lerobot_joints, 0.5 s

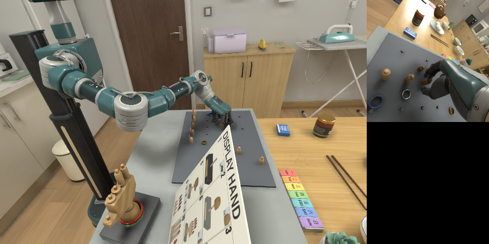R joints 72 35 -81 86 38 -82 83, 660 -153 30, 0 -1 -100, 87 -49 1, 26, tips 14 27 125, 24 67 126, 6 67 125, -10 40 66, -21 39 60. Torso joints 648. Base. Camera 498 -838 513, -1 83 -55, 100 -5 -9
{"j1.pos": 72.3, "j2.pos": 34.9, "j3.pos": -80.8, "j4.pos": 85.8, "j5.pos": 38.4, "j6.pos": -82.0, "j7.pos": 82.7, "grip.pos": 27, "thumb_x.pos": 14.5, "thumb_y.pos": 26.6, "thumb_z.pos": 124.9, "index_x.pos": 23.6, "index_y.pos": 67.3, "index_z.pos": 125.6, "middle_x.pos": 5.9, "middle_y.pos": 67.5, "middle_z.pos": 125.3, "ring_x.pos": -9.6, "ring_y.pos": 40.4, "ring_z.pos": 66.2, "little_x.pos": -21.5, "little_y.pos": 38.8, "little_z.pos": 59.6, "t1.pos": 648.4, "forward.pos": 0.0, "left.pos": 0.0, "turn_left.pos": 0.0}

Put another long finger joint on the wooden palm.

{"j1.pos": 72.3, "j2.pos": 35.0, "j3.pos": -80.8, "j4.pos": 85.8, "j5.pos": 38.4, "j6.pos": -82.0, "j7.pos": 82.7, "grip.pos": 8, "thumb_x.pos": 15.2, "thumb_y.pos": 36.9, "thumb_z.pos": 124.9, "index_x.pos": 23.6, "index_y.pos": 57.1, "index_z.pos": 125.7, "middle_x.pos": 5.9, "middle_y.pos": 59.1, "middle_z.pos": 125.3, "ring_x.pos": -9.6, "ring_y.pos": 40.4, "ring_z.pos": 66.2, "little_x.pos": -21.3, "little_y.pos": 38.8, "little_z.pos": 59.7, "t1.pos": 648.4, "forward.pos": -0.1, "left.pos": 0.2, "turn_left.pos": 0.0}
